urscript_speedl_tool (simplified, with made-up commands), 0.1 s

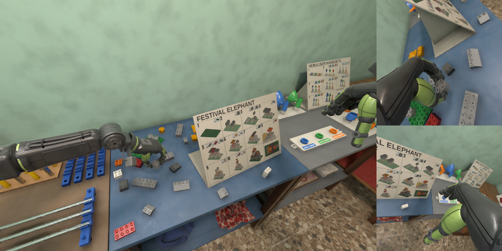R 375 242 287, 0 100 -1, 16 1 99, 96, tips 15 -12 123, 21 106 124, 4 106 125, -13 107 122, -28 104 102. L -133 516 373, 0 100 0, -84 0 -55, 25, tips 15 -28 124, 24 -66 125, 6 -68 125, -10 -42 56, -22 -42 51. Base. Camera 598, 0 65 76, 100 0 0

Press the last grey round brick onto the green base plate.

right: speedl(in_tool([0.000, 0.000, 0.000, 0.00, 0.00, 0.00]), a=5)
right: rq_move(0)
right: set_thumb([0.000, 0.000, 0.000])
right: set_index([0.000, 0.000, 0.000])
right: set_middle([0.000, 0.000, 0.000])
right: set_ring([0.000, 0.000, 0.000])
right: set_little([0.000, 0.000, 0.000])
left: speedl(in_tool([-0.189, -0.040, -0.015, 0.01, 0.00, -0.69]), a=5)
left: rq_move(230)
left: set_thumb([0.000, 0.000, 0.000])
left: set_index([0.000, -0.009, 0.004])
left: set_middle([0.000, 0.000, 0.000])
left: set_ring([0.000, 0.000, 0.000])
left: set_little([0.000, 0.000, 0.000])
set_base([0.000, 0.000, 0.00])
